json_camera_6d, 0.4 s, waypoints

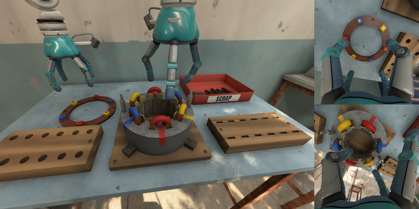R 35 -62 269, 0 81 59, 99 9 -12, 65, tips 0 -49 123, 96 0 109, 0 30 123, -96 0 109. L -267 -80 380, 0 82 57, 92 23 -32, 106, tips 0 62 124, 59 0 124, 0 -58 124, -58 0 124. Base. Head 0 36. Camera 1127, 0 -81 -58
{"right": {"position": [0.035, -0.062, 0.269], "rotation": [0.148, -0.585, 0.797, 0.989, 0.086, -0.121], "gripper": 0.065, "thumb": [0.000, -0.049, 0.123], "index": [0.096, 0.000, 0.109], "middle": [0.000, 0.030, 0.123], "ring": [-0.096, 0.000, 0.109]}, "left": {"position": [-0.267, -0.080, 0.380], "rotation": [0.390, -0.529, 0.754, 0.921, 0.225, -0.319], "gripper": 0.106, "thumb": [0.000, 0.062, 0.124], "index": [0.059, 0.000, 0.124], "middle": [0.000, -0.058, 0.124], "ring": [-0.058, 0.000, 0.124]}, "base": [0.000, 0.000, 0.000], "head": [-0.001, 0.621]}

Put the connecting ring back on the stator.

{"right": {"position": [0.135, -0.078, 0.260], "rotation": [0.148, -0.583, 0.799, 0.989, 0.083, -0.122], "gripper": 0.046, "thumb": [0.000, -0.031, 0.123], "index": [0.096, 0.000, 0.108], "middle": [0.000, 0.027, 0.123], "ring": [-0.097, 0.000, 0.109]}, "left": {"position": [-0.263, -0.027, 0.420], "rotation": [0.390, -0.532, 0.752, 0.921, 0.226, -0.318], "gripper": 0.090, "thumb": [0.000, 0.057, 0.123], "index": [0.055, 0.000, 0.123], "middle": [0.000, -0.054, 0.123], "ring": [-0.053, 0.000, 0.123]}, "base": [0.000, 0.000, 0.000], "head": [-0.001, 0.620]}
